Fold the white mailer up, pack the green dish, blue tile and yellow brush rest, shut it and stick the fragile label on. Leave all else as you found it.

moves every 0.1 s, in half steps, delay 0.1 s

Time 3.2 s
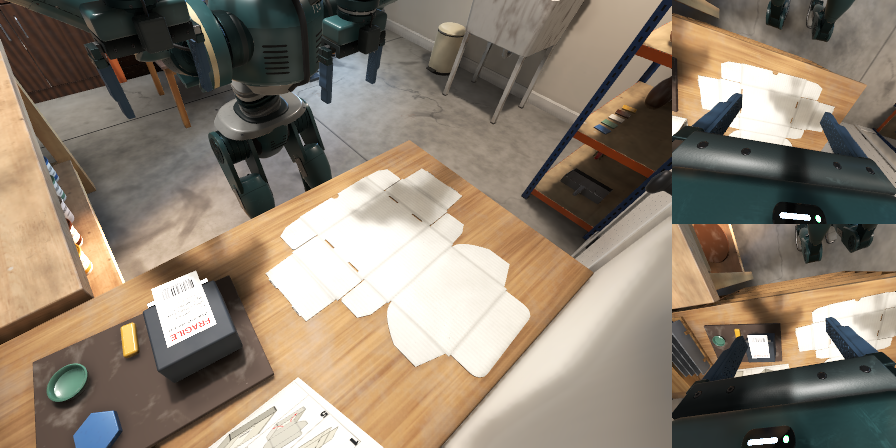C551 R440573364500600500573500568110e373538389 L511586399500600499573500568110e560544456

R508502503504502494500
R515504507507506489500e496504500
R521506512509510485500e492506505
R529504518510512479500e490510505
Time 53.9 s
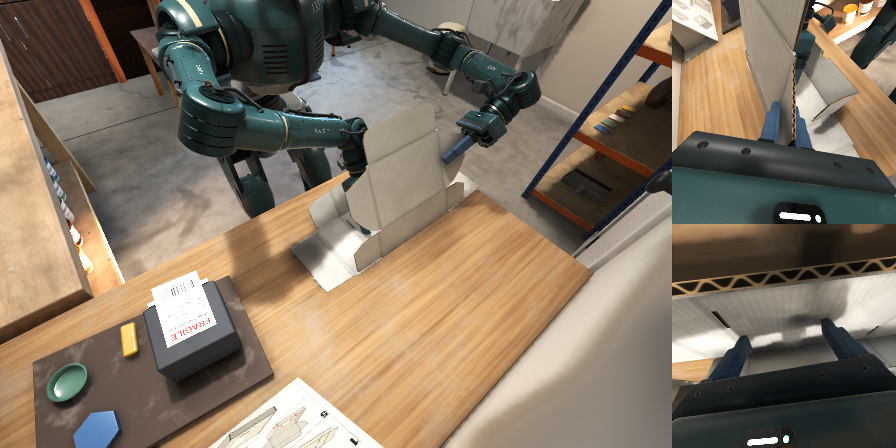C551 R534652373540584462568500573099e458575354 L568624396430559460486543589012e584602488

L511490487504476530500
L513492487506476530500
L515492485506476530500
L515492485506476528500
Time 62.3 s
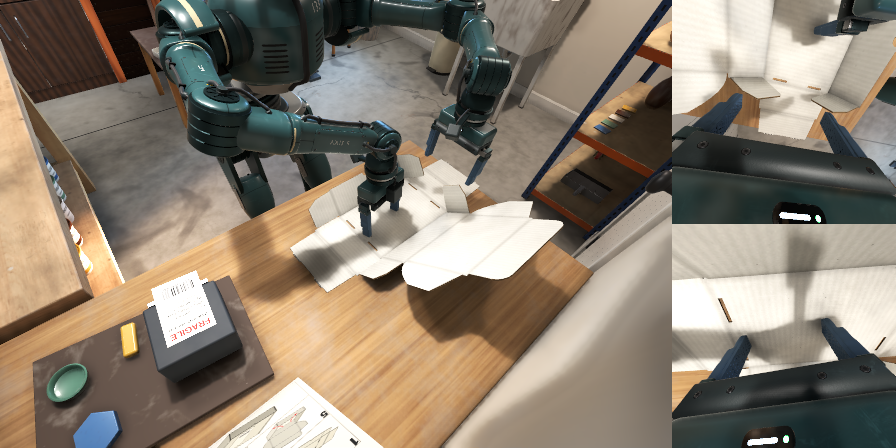C551 R535652373515598488567499574099e460576355 L572627393500600500437500578110e580574468

L502504496
L505512488509500507500
L509522483517502515500
L507530485517502515500
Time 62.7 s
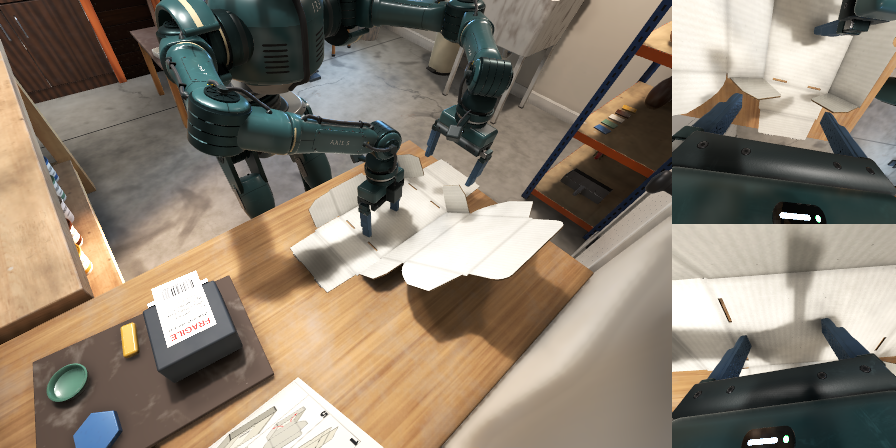C551 R535652373515598488567499574099e460576355 L573628393498600503437497578110e579575466

L502530496513500511500
L489520513506500504500
L478508526500500498500
L473508536
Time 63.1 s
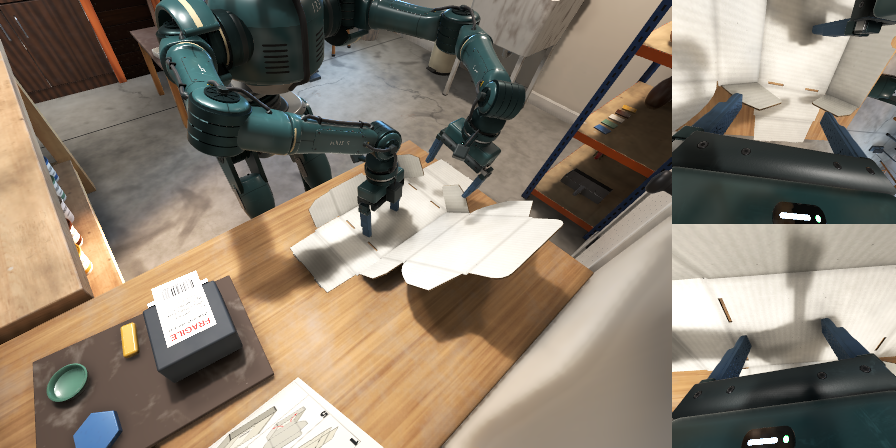C551 R535652373515598488567499574099e460576355 L573633393490599512439484577110e576578461

L471512538504500504500
L471516538509500507500
L473522534508500505500
L480528526502500500500
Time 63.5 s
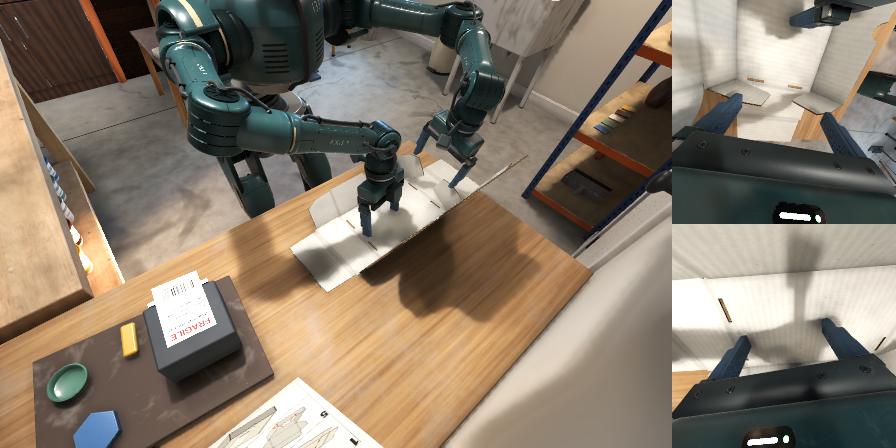C551 R535652373515598488567499575099e460576355 L566634400490599513439484577110e580578468

L487530517494500494493
L496526506492500495500
L504518498496500498485
L507520491
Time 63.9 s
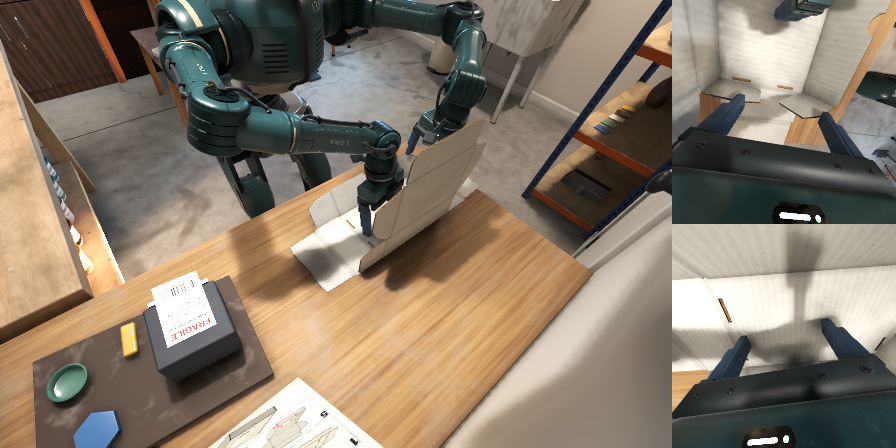C551 R535652373516598488567499575099e460576355 L563637404493599508438489578103e583579473

L509520489500500500488
L509522487
L509522489500500498490
R494524502508502499500 L509522489
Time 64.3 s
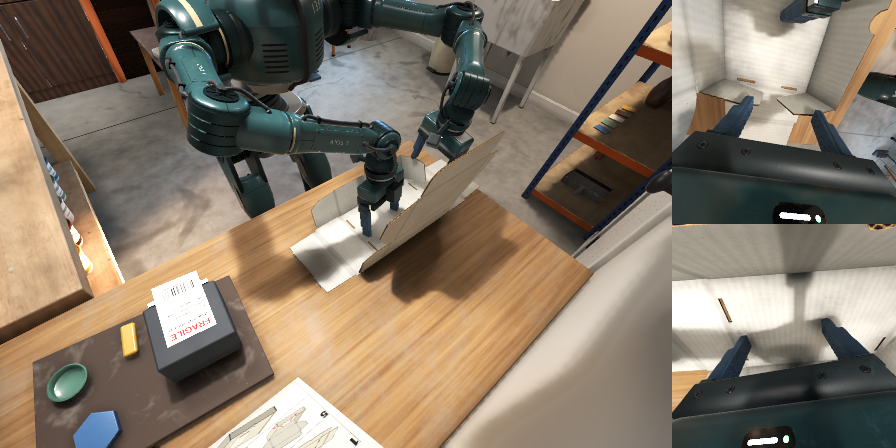C551 R535652373516598488567499575099e460576355 L564637403492599509438488578081e582580472

L507520489500500498490
L509522489496500496500
L507520489494500494490
L509522487491500493500
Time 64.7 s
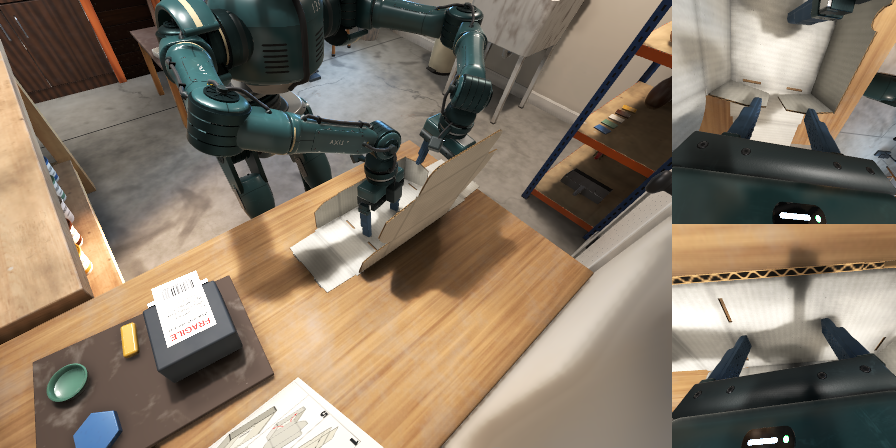C551 R535652373516598488567499575099e460576355 L566638401494600508438490578061e582580471

L509520487489500491496
L509524489491500493500
R494522502508502499492 L507526491
R488508501506506500500 L506528494498500500500
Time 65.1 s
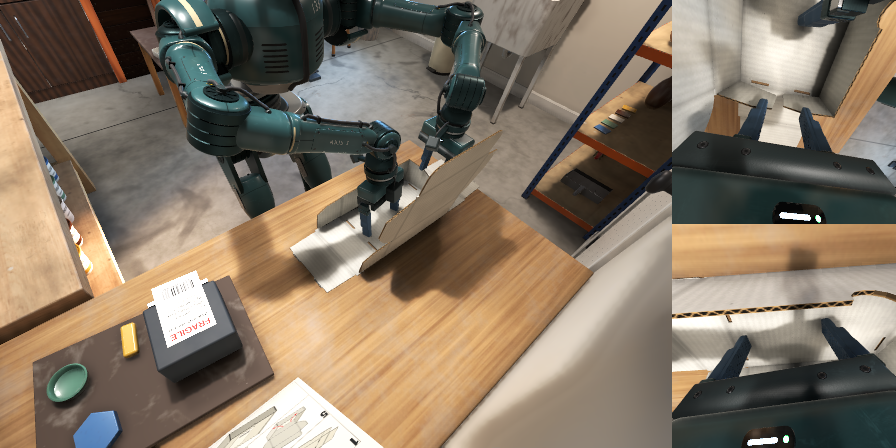C551 R535652373516598488567499575099e460576355 L567639399500600501438499578045e582580472

R482486501506510502474e481484493
R478450496504514502500e475466494 Le502502498
R475420492502516500466e465452493
R465414493504516500500e455452491
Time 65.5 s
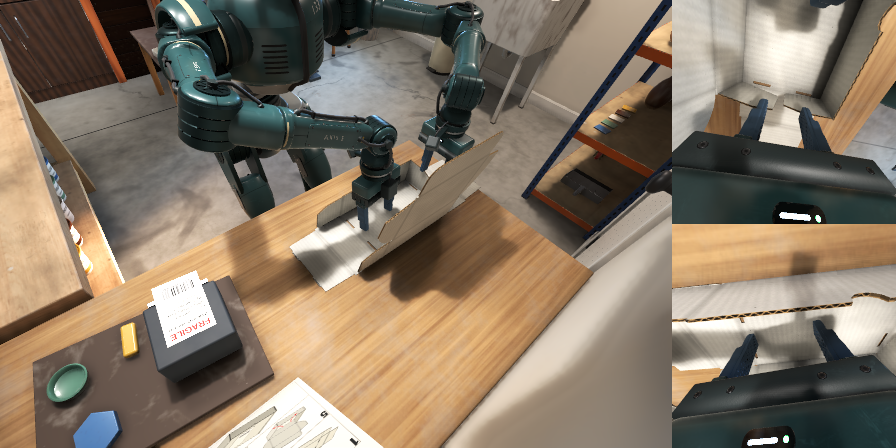C551 R531647373514598488571499570074e457572354 L567639399501600499438501578045e582579473

R456420495506514498460e439456489
R440440501511506489468
R426462506519500481460
R420480508522496478463
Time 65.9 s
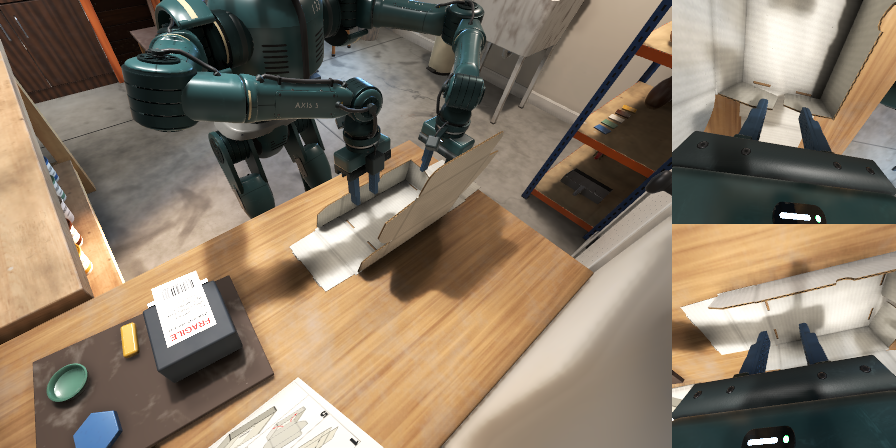C551 R520630373518598491577492563038e442564351 L567639399500600499438501578045e582579473

R421492510522496478500
R419514512523500480500
R423530512519504483500
R440532509513504489500
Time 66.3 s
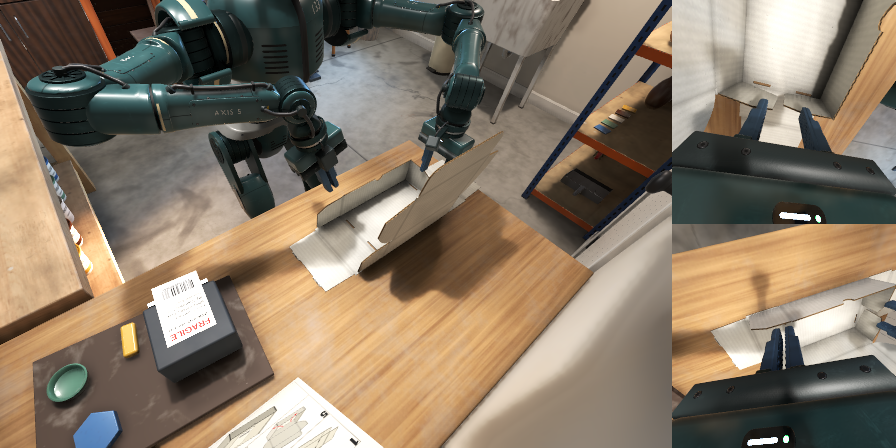C551 R501628376535594507572468561002e412570349 L567639399501600499438501578045e582579473

R462526505510504493500
R482516501
hold
hold
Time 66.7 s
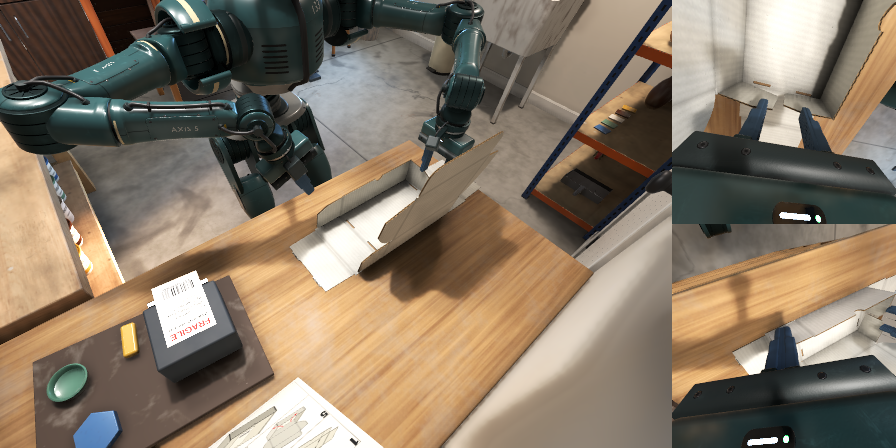C551 R492633378542590513572459556000e397576353 L567639399501600499438501578045e582579473

hold
hold
R504502496
R506504494
hold
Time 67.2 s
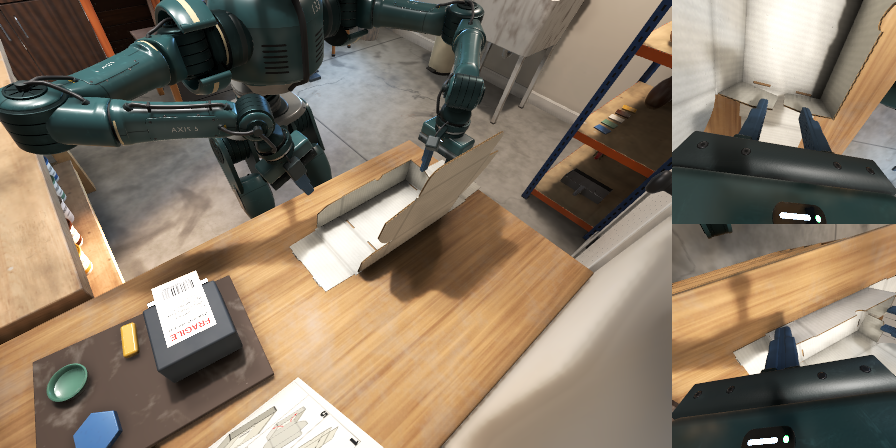C551 R492633378541590513572459557000e397576353 L567639399501600499438501578045e582579473

hold
hold
R508512495 L504528498504500502500
R516524495500500500500 L504528498506500504500
R523538492e525502490 L504528498506500506500
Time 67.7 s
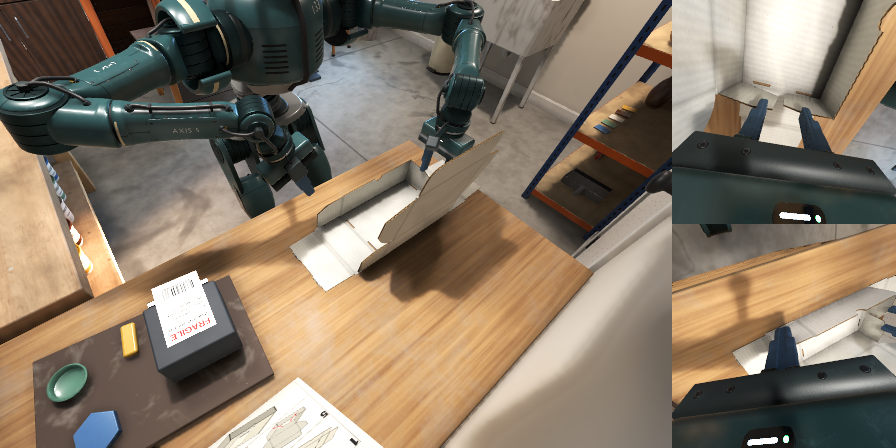C551 R492634377541590513572459557000e398577353 L567639399501600500438501578045e582579472

R529546490498500498500e533506489 L506528498504500506500
R525542492e525506490 L504530498506500506500
R523532490e523508492
R528518478500502500500 L506530498504500504500
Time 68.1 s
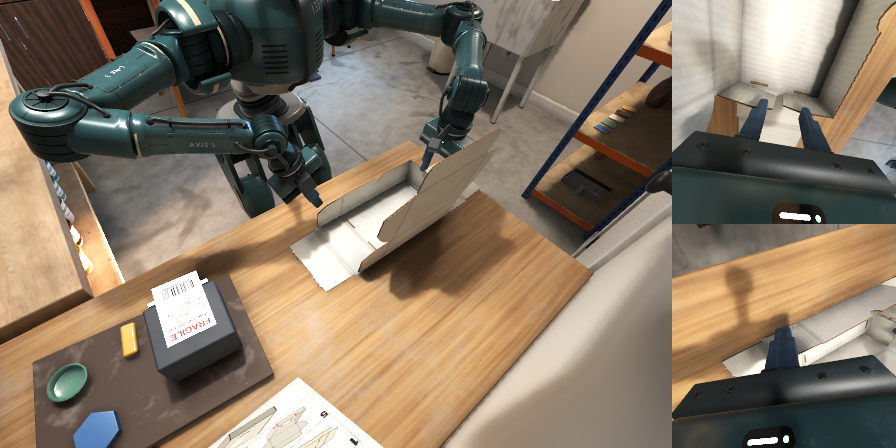C551 R497642376542590512571459557000e404578350 L567639399498600503438496578045e582579471

R538508467
R552500468
R564500475
R572500495
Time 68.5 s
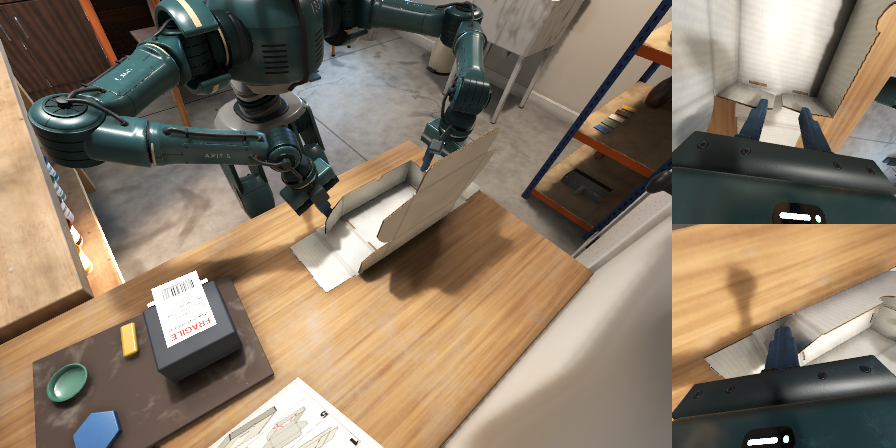C551 R505644370542590511572460556000e411578349 L567639399497600504438495578044e581579470

R571500511e574492494
R563500531
R550502548500500498500
R526504550
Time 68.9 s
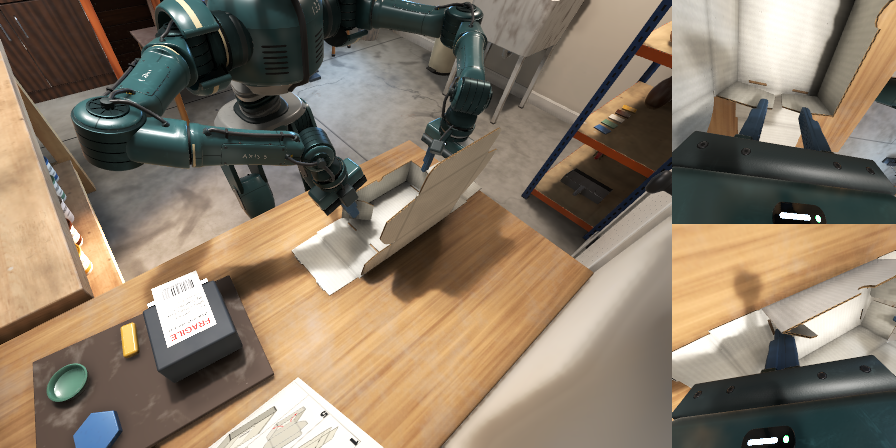C551 R519644373542590511572460557000e427577347 L568639398497600504437495578044e581580470

R509504539
R500502506
R494502468
R469502440
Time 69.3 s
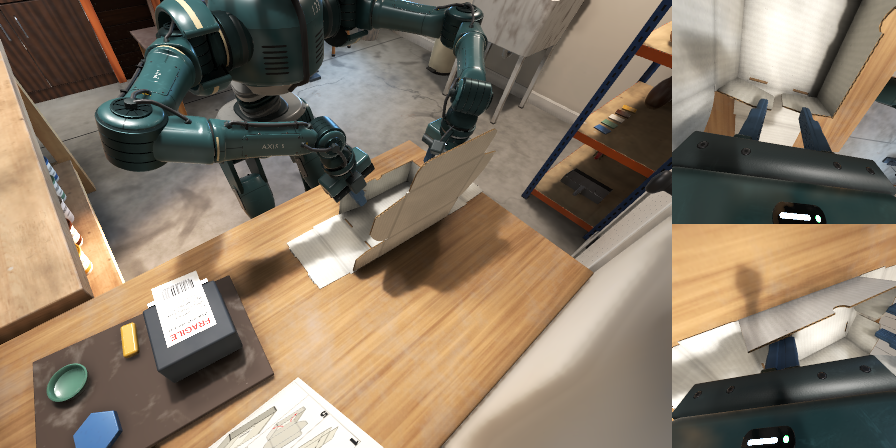C551 R522644380542590511572459557000e432577347 L568639398496600504438495578045e581580470

R449502432e424500500
R445496438501504492500e416502506
R456490445505508482500e407510511
R470486448506510473500e413516517
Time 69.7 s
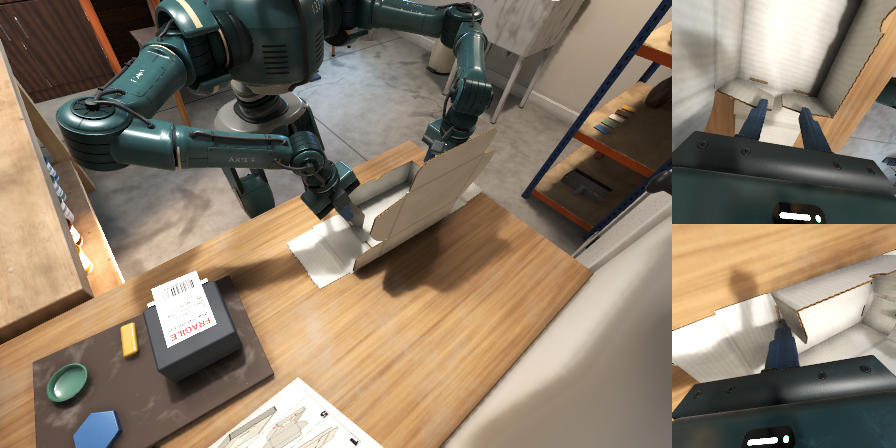C551 R513643367545589511571457556000e417578348 L568639398496600504438495578045e581580470

R482484447508512469500
R490484447510514469500
R496486442508514467500
R509496431508514467500
